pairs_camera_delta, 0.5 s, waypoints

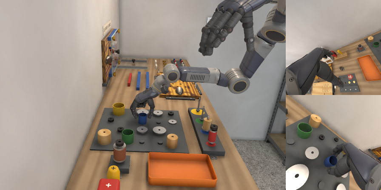R 0 94 1096, -4 91 41, -100 -6 4, 46, tips 15 17 124, 24 78 125, 6 77 125, -10 40 66, -21 39 59. L 189 -106 529, -3 91 41, 97 -7 23, 96, tips 15 12 123, 21 -106 124, 4 -106 125, -13 -107 122, -28 -104 102. Base. Camera 574, 4 -91 -41

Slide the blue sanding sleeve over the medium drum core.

R: position x=-1 y=+3 z=+2 rotation rx=+0.0 ry=+0.7 rz=+0.3 thumb thumb_x=+0 thumb_y=+0 thumb_z=+0 index index_x=+0 index_y=+0 index_z=+0 ring ring_x=+0 ring_y=+0 ring_z=-1 little little_x=+0 little_y=+0 little_z=+0 | L: position x=+0 y=+0 z=+0 rotation rx=+0.0 ry=+0.0 rz=+0.1 | base forward=+0 left=+0 turn_left=+0.0
